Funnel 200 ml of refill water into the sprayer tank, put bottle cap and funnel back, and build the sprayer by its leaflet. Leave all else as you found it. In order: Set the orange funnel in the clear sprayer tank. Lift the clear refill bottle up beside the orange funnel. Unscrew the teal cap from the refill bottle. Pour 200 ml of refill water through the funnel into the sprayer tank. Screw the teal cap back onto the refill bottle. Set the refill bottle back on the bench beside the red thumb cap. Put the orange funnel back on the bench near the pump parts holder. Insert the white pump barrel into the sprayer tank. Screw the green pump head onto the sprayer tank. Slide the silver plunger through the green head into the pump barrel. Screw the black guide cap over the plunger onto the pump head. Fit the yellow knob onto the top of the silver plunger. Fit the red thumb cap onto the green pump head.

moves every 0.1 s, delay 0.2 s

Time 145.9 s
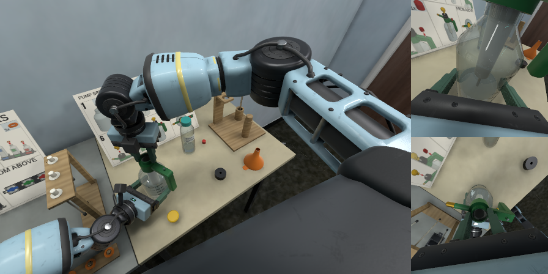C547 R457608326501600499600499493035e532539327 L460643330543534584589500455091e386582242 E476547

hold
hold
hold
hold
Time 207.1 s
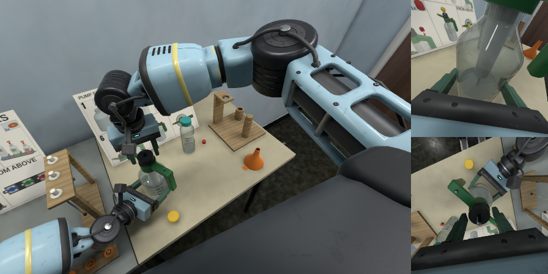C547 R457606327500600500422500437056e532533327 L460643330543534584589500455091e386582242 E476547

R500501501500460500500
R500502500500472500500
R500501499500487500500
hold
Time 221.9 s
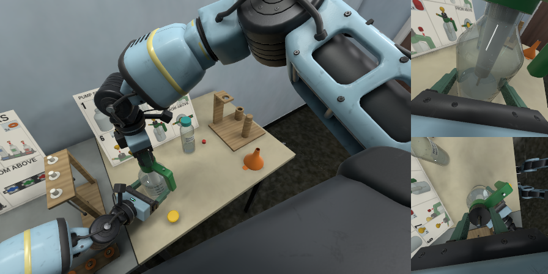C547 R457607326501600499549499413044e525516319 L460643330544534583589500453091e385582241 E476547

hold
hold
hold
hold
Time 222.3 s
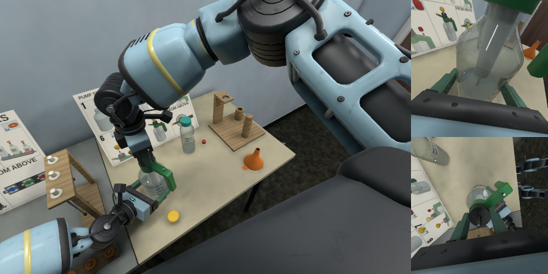C547 R457607326501600499549499413044e525516319 L460643330544534583589500453091e385582241 E476547

hold
hold
hold
hold
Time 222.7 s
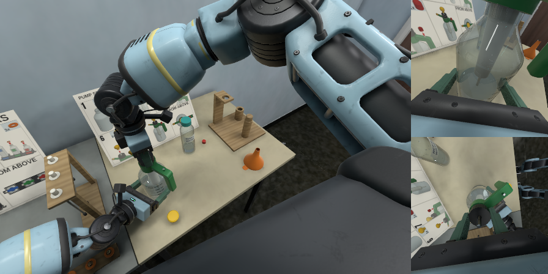C547 R457607326501600499549499413044e525516319 L460643330544534583589500453091e385582241 E476547

hold
hold
hold
hold
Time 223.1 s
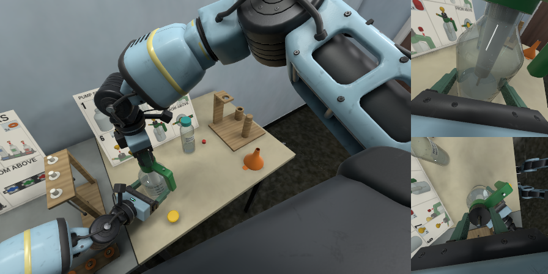C547 R457607326501600499549499413044e525516319 L460643330544534583589500453091e385582241 E476547

hold
hold
hold
hold
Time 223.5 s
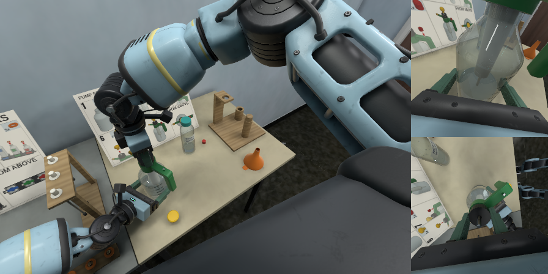C547 R457607326501600499549499413044e525516319 L460643330544534583589500453091e385582241 E476547

hold
hold
hold
hold
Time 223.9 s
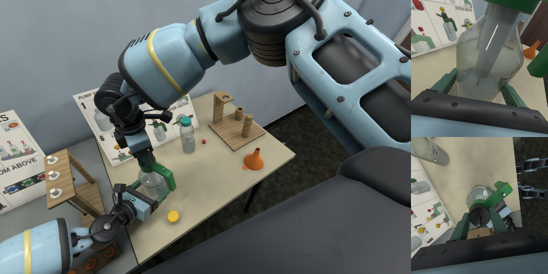C547 R457607326501600499549499413044e525516319 L460643330544534583589500453091e385582241 E476547

R500500500500500499520 L500500500500501500519
hold
hold
hold
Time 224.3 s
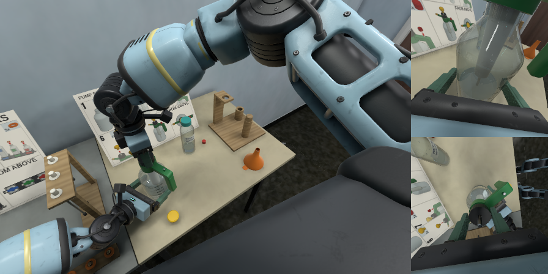C547 R457607326501600499549499413063e524516319 L460643330544534583588500453110e385582241 E476547

R500495500 L498500495
R500486500 L493500485
R501473500 L487499474
R502461500 L483497466
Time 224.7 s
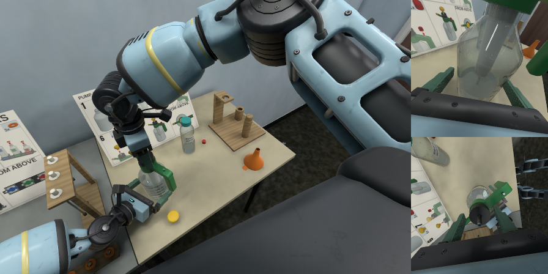C547 R457604326502600499549499413064e525514318 L459643327544534583588500453110e383582239 E476547

R506455502 L489494463497500501493e481484481
R513456506 L504491465491501504500e487468505
R519459509 L516490468486502507493
R521461509 L524492471482502510500
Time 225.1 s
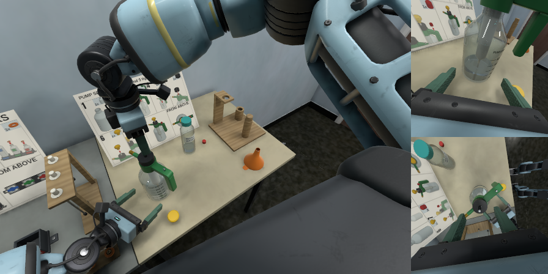C547 R460586328501600500549499413064e532505317 L455640311544541580588499452103e376574233 E476547

R520463509499500500500 L529494472480502511493
R520460509 L529497474480503512500e527460550
R522456510 L529501477480503512493e531472544
R522456510 L523506488485502509500e525492529
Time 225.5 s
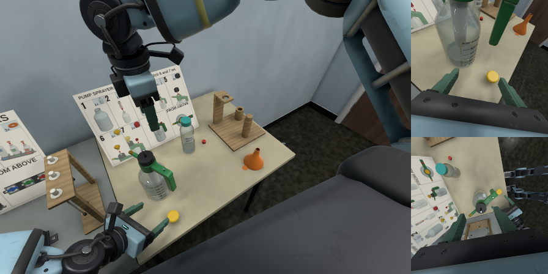C547 R469569332501600499549499413064e542497316 L466638298538568563586500449089e382557250 E476547

R521459509 L514513501493501504493e516508514
R516466507 L506512506
R511476505 L502505504500500500493
R506487503 L501501500
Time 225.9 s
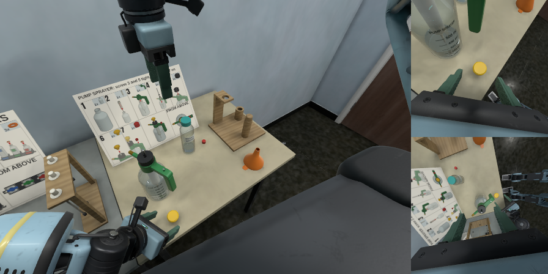C547 R478551335501600499550499413064e551492313 L472643295532579553586500448075e390557256 E476547

L501499500500500500493
hold
R500501500 L500500500500500500497
hold
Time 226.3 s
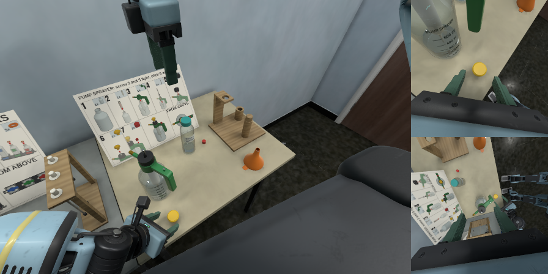C547 R479548336501600499550499413064e552491313 L473643295532579553586500448058e390557257 E476547

L500500500
hold
hold
hold
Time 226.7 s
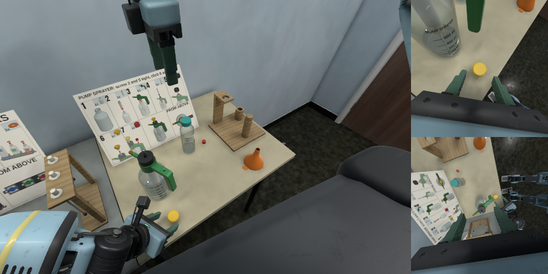C547 R480547337501600499549499413064e552490313 L473643296532579552585500448058e390557259 E476547

hold
hold
hold
hold
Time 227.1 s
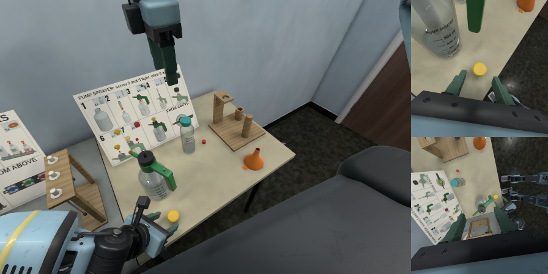C547 R480547337501600499549499413064e552491313 L473643296532579552585500448058e390557259 E476547

hold
hold
hold
hold
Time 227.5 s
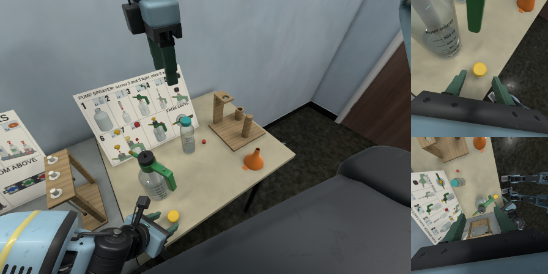C547 R480547337501600499549499413064e552491313 L473643296533579552585500448058e390557259 E476547

hold
hold
hold
hold
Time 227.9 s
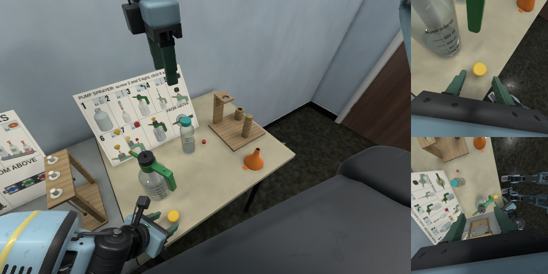C547 R480547337501600499549499413064e552491313 L473643296533579552585500448058e390557259 E476547

hold
hold
hold
hold
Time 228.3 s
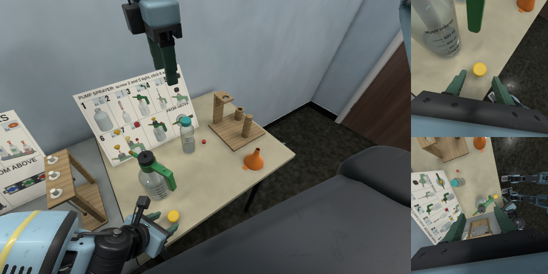C547 R480547337501600499549499413064e552491313 L473643296533579552585500448058e390557259 E476547

hold
hold
hold
hold
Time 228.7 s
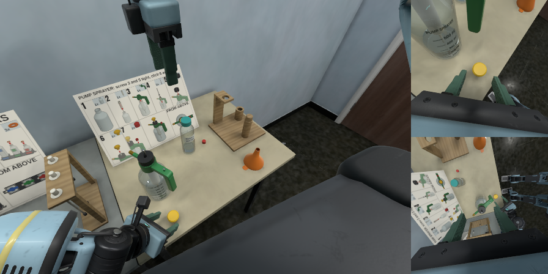C547 R480547337501600499549499413064e552491313 L473643296533579552585500448058e390557259 E476547

hold
hold
hold
hold
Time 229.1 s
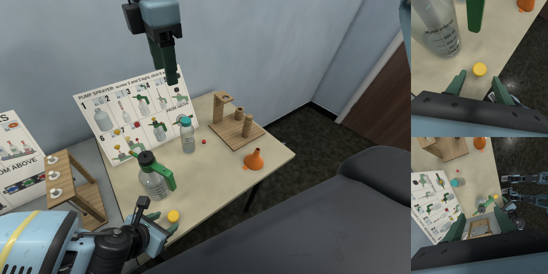C547 R480547337501600499549499413064e552491313 L473643296533579552585500448058e390557259 E476547

hold
hold
hold
hold
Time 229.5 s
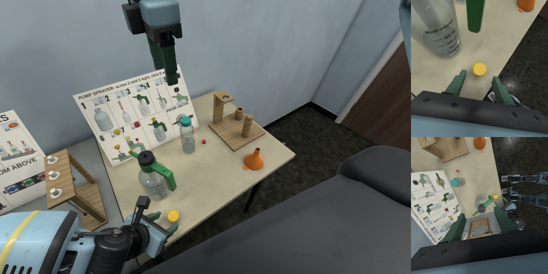C547 R480547337501600499549499413064e552491313 L473643296533579552585500448058e390557259 E476547

hold
hold
hold
hold
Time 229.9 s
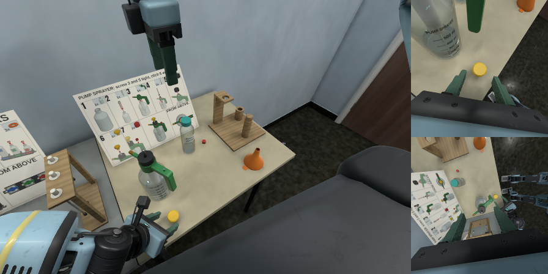C547 R480547337501600499549499413064e552491313 L473643296533579552585500448058e390557259 E476547

hold
hold
hold
hold
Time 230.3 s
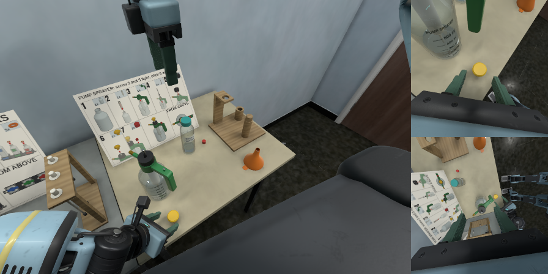C547 R480547337501600499549499413064e552491313 L473643296533579552585500448058e390557259 E476547

hold
hold
hold
hold
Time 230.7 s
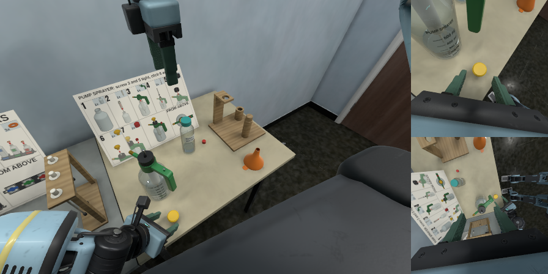C547 R480547337501600499549499413064e552491313 L473643296533579552585500448058e390557259 E476547

hold
hold
hold
hold
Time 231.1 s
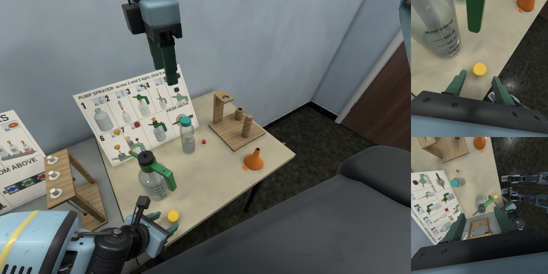C547 R480547337501600499549499413064e552491313 L473643296533579552585500448058e390557259 E476547

hold
hold
hold
hold
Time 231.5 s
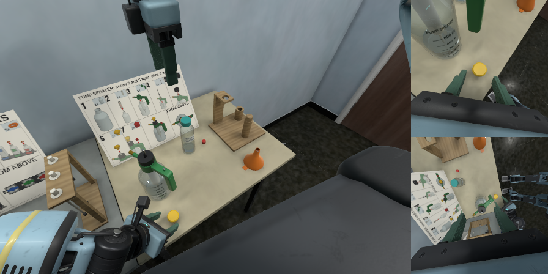C547 R480547337501600499549499413064e552491313 L473643296533579552585500448058e390557259 E476547

hold
hold
hold
hold
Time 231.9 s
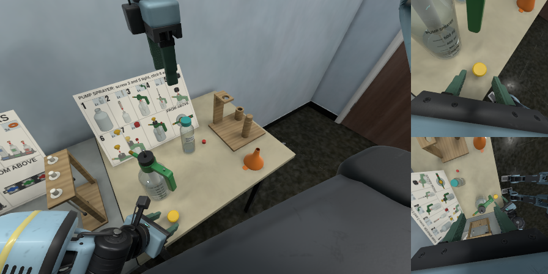C547 R480547337501600499549499413064e552491313 L473643296533579552585500448058e390557259 E476547

hold
hold
hold
hold
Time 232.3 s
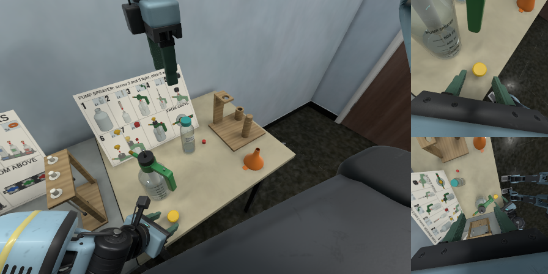C547 R480547337501600499549499413064e552491313 L473643296533579552585500448058e390557259 E476547

hold
hold
hold
hold
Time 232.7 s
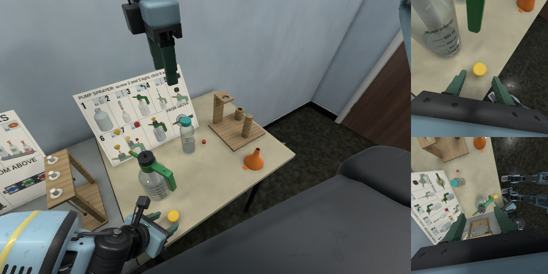C547 R480547337501600499549499413064e552491313 L473643296533579552585500448058e390557259 E476547

hold
hold
hold
hold
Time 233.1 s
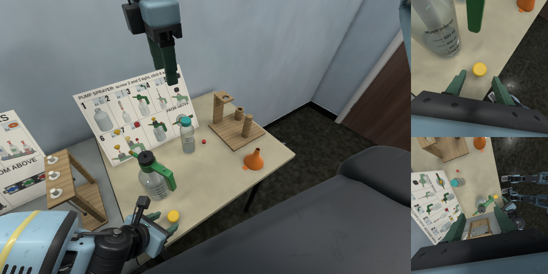C547 R480547337501600499549499413064e552491313 L473643296533579552585500448058e390557259 E476547

hold
hold
hold
hold
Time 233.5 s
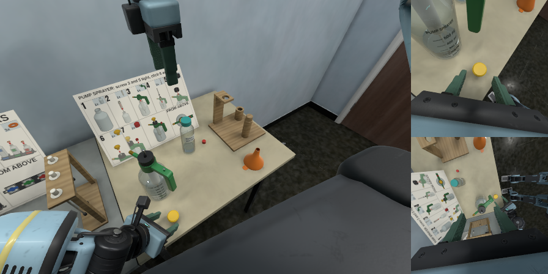C547 R480547337501600499549499413064e552491313 L473643296533579552585500448058e390557259 E476547

hold
hold
hold
hold
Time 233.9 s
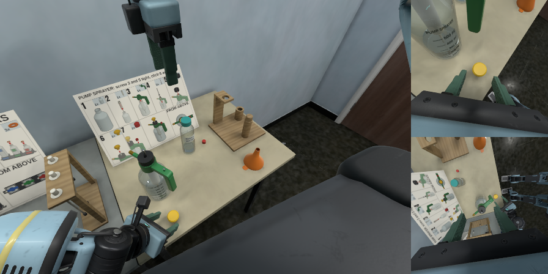C547 R480547337501600499549499413064e552491313 L473643296533579552585500448058e390557259 E476547

hold
hold
hold
hold
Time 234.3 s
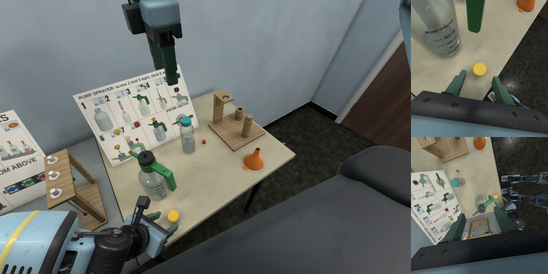C547 R480547337501600499549499413064e552491313 L473643296533579552585500448058e390557259 E476547

hold
hold
hold
hold
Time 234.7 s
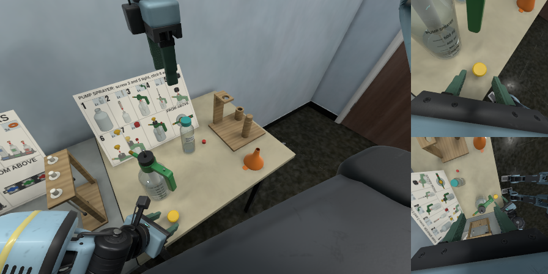C547 R480547337501600499549499413064e552491313 L473643296533579552585500448058e390557259 E476547

hold
hold
hold
hold
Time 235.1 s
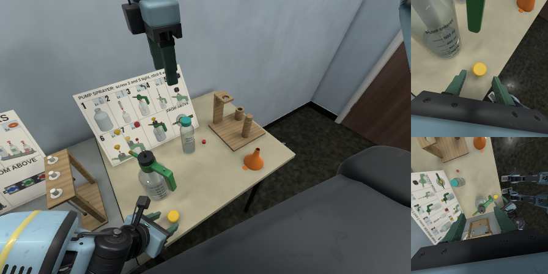C547 R480547337501600499549499413064e552491313 L473643296533579552585500448058e390557259 E476547

hold
hold
hold
hold
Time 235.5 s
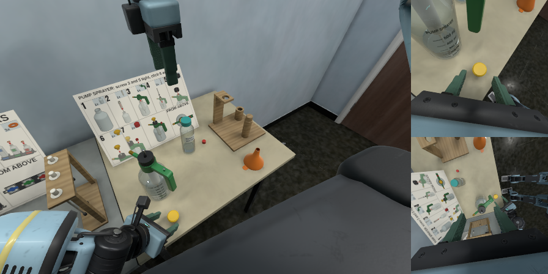C547 R480547337501600499549499413064e552491313 L473643296533579552585500448058e390557259 E476547

hold
hold
hold
hold
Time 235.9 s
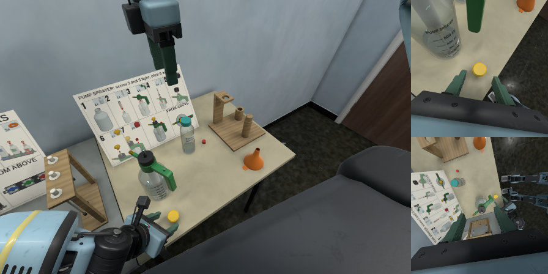C547 R480547337501600499549499413064e552491313 L473643296533579552585500448058e390557259 E476547

hold
hold
hold
hold
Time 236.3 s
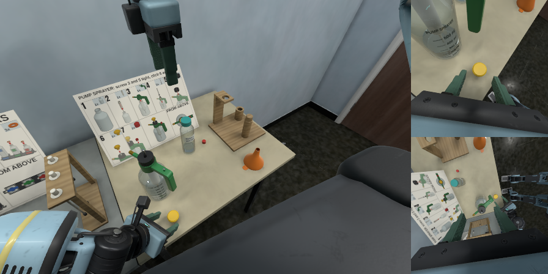C547 R480547337501600499549499413064e552491313 L473643296533579552585500448058e390557259 E476547

hold
hold
hold
hold
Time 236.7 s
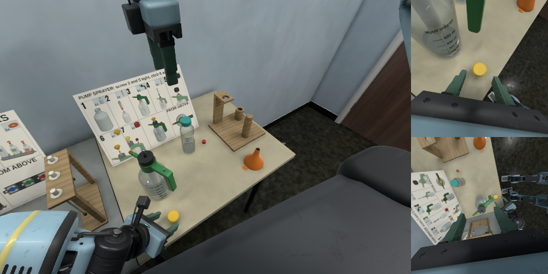C547 R480547337501600499549499413064e552491313 L473643296533579552585500448058e390557259 E476547

hold
hold
hold
hold
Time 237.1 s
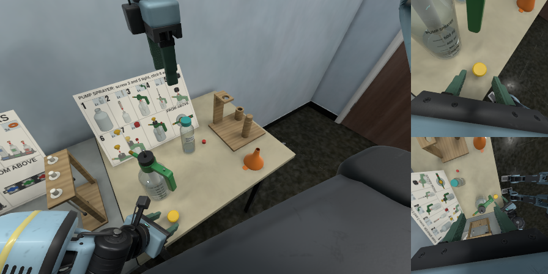C547 R480547337501600499549499413064e552491313 L473643296533579552585500448058e390557259 E476547

hold
hold
hold
hold
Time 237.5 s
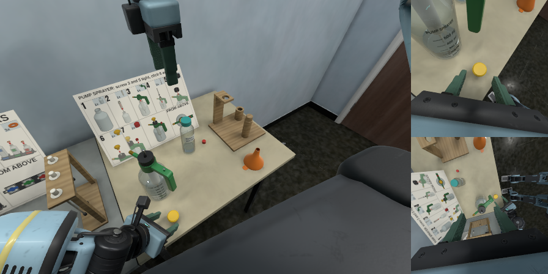C547 R480547337501600499549499413064e552491313 L473643296533579552585500448058e390557259 E476547

hold
hold
hold
hold
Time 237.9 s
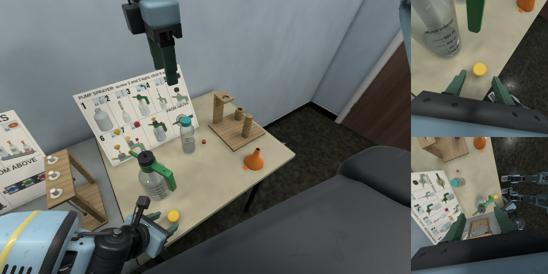C547 R480547337501600499549499413064e552491313 L473643296533579552585500448058e390557259 E476547

hold
hold
hold
hold
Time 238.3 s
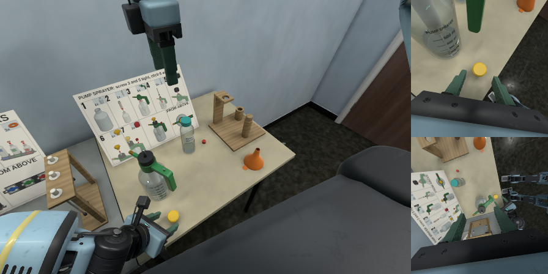C547 R480547337501600499549499413064e552491313 L473643296533579552585500448058e390557259 E476547

hold
hold
hold
hold
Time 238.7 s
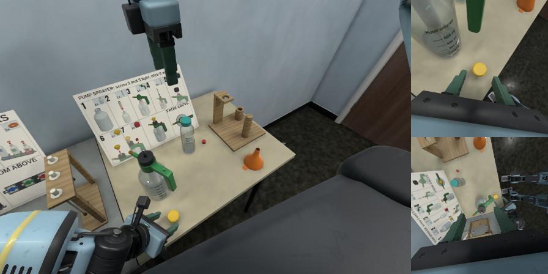C547 R480547337501600499549499413064e552491313 L473643296533579552585500448058e390557259 E476547

hold
hold
hold
hold
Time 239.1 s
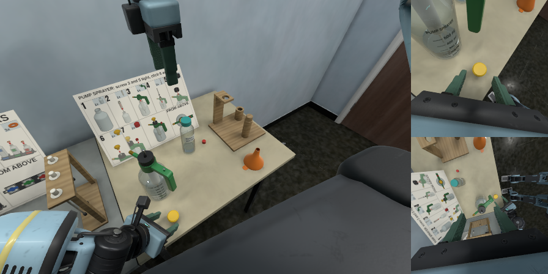C547 R480547337501600499549499413064e552491313 L473643296533579552585500448058e390557259 E476547

hold
hold
hold
hold
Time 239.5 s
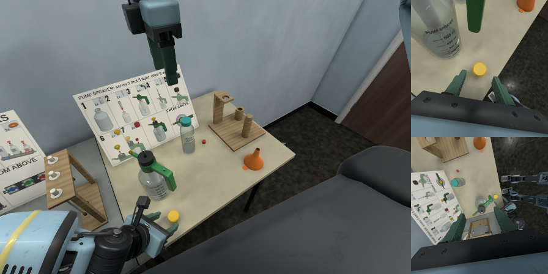C547 R480547337501600499549499413064e552491313 L473643296533579552585500448058e390557259 E476547

hold
hold
hold
hold
